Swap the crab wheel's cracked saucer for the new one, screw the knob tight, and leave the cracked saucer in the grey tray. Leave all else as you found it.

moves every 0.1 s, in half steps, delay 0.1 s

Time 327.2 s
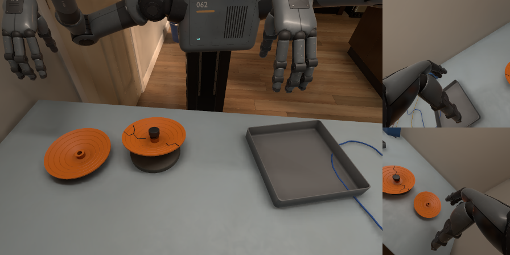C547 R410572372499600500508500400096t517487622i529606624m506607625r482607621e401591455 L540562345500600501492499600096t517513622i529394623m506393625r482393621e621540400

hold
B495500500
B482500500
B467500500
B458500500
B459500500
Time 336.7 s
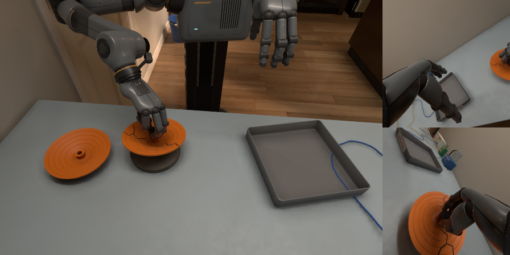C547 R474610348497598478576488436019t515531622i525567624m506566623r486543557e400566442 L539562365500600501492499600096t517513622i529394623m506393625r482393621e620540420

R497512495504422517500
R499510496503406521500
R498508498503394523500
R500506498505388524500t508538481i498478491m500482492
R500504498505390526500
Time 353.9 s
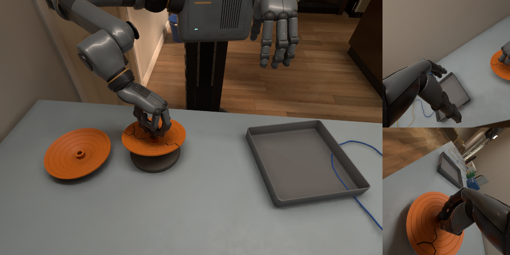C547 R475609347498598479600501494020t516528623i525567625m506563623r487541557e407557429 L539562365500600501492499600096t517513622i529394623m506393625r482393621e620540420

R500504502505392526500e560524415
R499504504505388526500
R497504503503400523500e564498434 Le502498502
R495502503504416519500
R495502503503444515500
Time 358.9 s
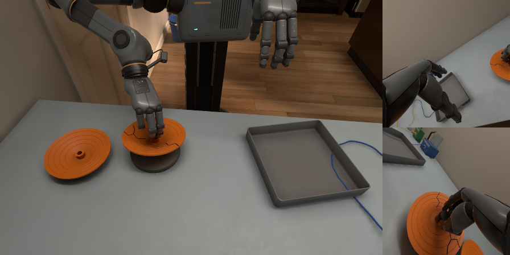C547 R474609347497598480552484416021t517528623i525568625m506563624r487540561e401552442 L539562365500600501492499600096t517513622i529394623m506393625r482393621e620539420

R500502500501428515500r500501497
R500502498503430515500
R500502498503430515500
R500504500502422517500r500501499
R502504500502412519500
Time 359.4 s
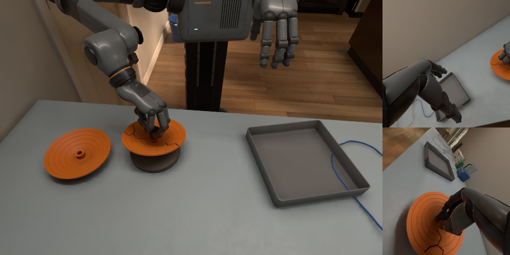C547 R474609347497598479595496468021t517528623i525567625m506563624r487541558e404551436 L539562365500600501492499600096t517513622i529394623m506393625r482393621e620539420

R502504502504404519500
R502502502503396521500r500501499
R502504502503392525500e557520416
R501504504505390526500
R499502504505398524500e564502434
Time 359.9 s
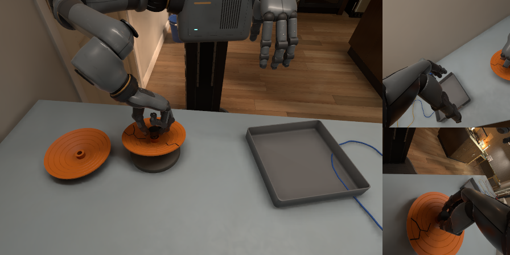C547 R475609347499598479580514558021t516527623i525567625m506563624r486543556e416558416 L539562365500600501492499600096t517513622i529394623m506393625r482393621e620539420

R497502503503412521500
R497502503500440516500
R498502502500474508500
hold
hold
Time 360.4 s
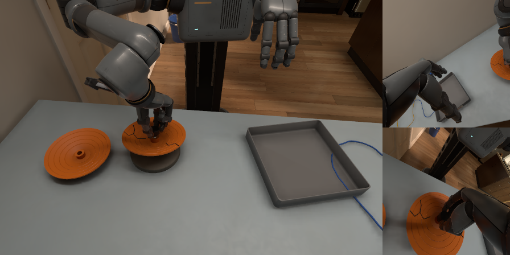C547 R476609347499598479544519588021t516527623i525566625m506563624r486543556e424558409 L539562365500600501492499600096t517513622i529394623m506393625r482393621e620539420

R496502501500500502500
hold
hold
R496500501500504500500t501507498i500496499m500497499
R496500501500508500500t501500500i500499500m500499500
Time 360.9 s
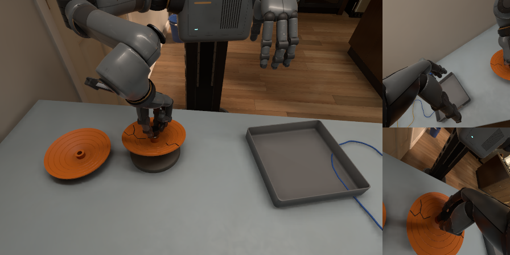C547 R476609348499598479544519588022t516526623i525566625m506563624r486543556e424558409 L539562365500600501492499600096t517513622i529394623m506393625r482393621e620539420

R496500501498522498500t500499500i500501500m500501500
R496500499499540494500t500499500i500502500m500502500
R496500499497570485500t500499500i500503500m500502500e456492540
R496500499497596479500t500498500i500503500m500503500
R496500499497610477500t501493500i501507500m500511500r500499504
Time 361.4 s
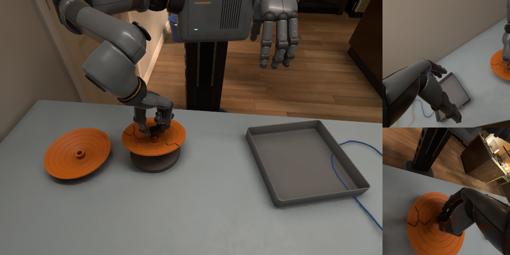C547 R475609347498598479582514556028t516524623i526569625m506566624r486543556e416557417 L539562365500600501492499600096t517513622i529394623m506393625r482393621e620539420

R498498500497612477500t501494500m500512500r500499505
R498498500497610477500m500507500r500499505e448466585
R498498500497606477500m500501500r500499505
R498498502497594479500r500499505
R500498502496578481500r500499504
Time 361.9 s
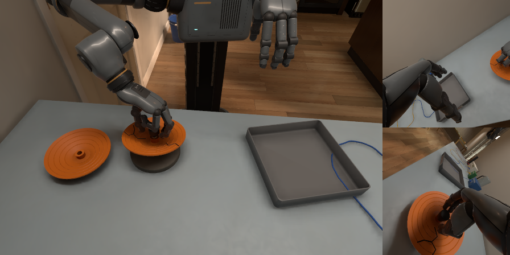C547 R474609347496598480593496464041t517518623i526575625m506576624r487541564e404550436 L539562365500600501492499600096t517513622i529394623m506393625r482393621e620539420

R502498502498570483500
R503500503498568483500
R503502503498566483500e490516518
R503500503497566485500e492532507
R502500502497576485500e498550491
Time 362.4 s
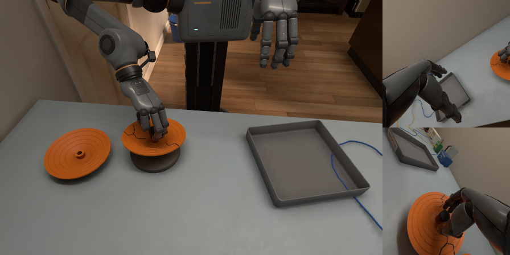C547 R474609347497598480552484416041t517518623i526575625m506576624r487540566e401552442 L539562365500600501492499600096t517513622i529394623m506393625r482393621e620539420

R500498500498594481500
R500498498497608477500
R502498498495610476500
R500498500496600481500
R500498500499584485500e546542430
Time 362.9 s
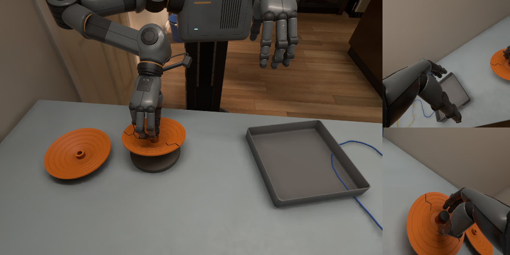C547 R474609348499598479461480410041t517518623i526575625m506576624r487540566e406569429 L539562365500600501492499600096t517513622i529394623m506393625r482393621e620539420

R502500500500558492500
R502500500500526498500
hold
hold
R500498500500498500500t500503500i500497500m500498500
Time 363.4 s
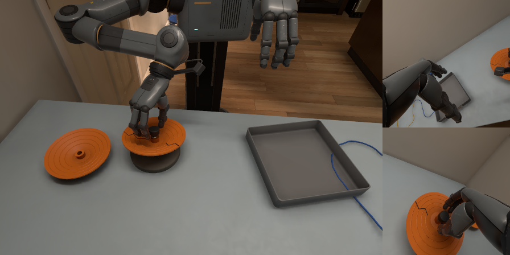C547 R474609348498598479438482424041t517518623i526575625m506576624r487540566e412573422 L538562365500600501492499600096t517513622i529394623m506393625r482393621e620539420

R500500500502496500500t500508500i499491500m500492500
R500500500502494502500t500512500i499488500m500488500
R500500500502490502500t500511500i499492500m500488500
R500500500499482504500t500499500m500495500e489482512
R500500500501470506500t501501499i500496499m500500499
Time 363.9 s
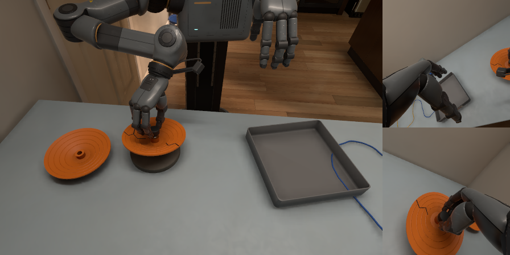C547 R474609348497598479445481419023t516525624i525567625m506563625r487540566e410571424 L539562365500600501492499600096t517513622i529394623m506393625r482393621e620539420

R500500500502440511500t501508498i499493498m500499499r500500499
R500502500502408517500t501515497i499491498m500495498r500500497
R500500502502392521500t501516496i499491498m500494498
R500502502502392521500t501516496i499490497m500494498r500500497
R500502500502404519500i499488497m500493498r500500497e487442542
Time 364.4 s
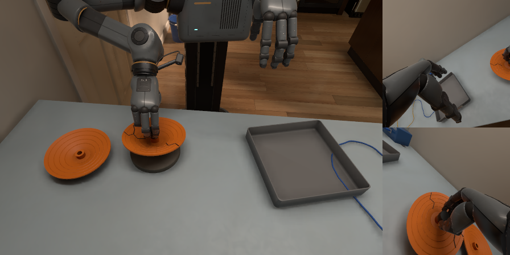C547 R474609347497598479523481405021t517527623i525567625m506563624r487540563e401558440 L538562365500600501492499600096t517513622i529394623m506393625r482393621e620540420

R500502500503418515500r500500497
R498502500503424515500r500500497
R498502500503428515500
R498502500503430515500m500493497r500501497
R498504500503428515500
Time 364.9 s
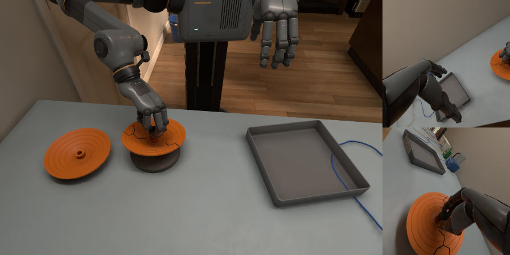C547 R474609347497598479582491444021t517527623i525566625m506563624r487541559e402551440 L539562365500600501492499600096t517513622i529394623m506393625r482393621e620539420

R498504500502420517500
R500502500504412517500t500515496r500501499
R500502500504404519500
R500502500503394523500e549526419
R500502502505390526500
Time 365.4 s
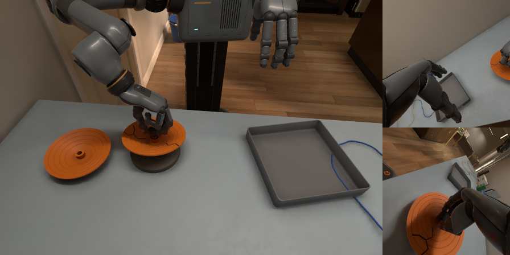C547 R475609347498598478597507524021t516527623i525566625m506563624r487542557e409557425 L539562365500600501492499600096t517513622i529394623m506393625r482393621e620539420

R500502502505390526500
R500502502505400524500e564506434
R498502502504416519500
R498502502503442513500
R498502502501476506500
